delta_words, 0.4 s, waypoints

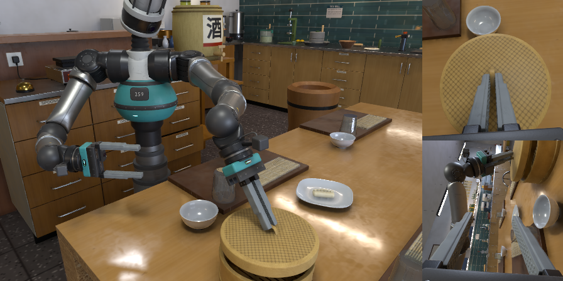R -189 343 740, 99 -1 -13, 1 100 0, 64. L 114 396 560, 41 81 -42, -73 0 -69, 8. Camera 538, 0 36 93, 100 1 0

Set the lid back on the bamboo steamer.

R right 0 L left 2 down 7 tipright 1 close 8
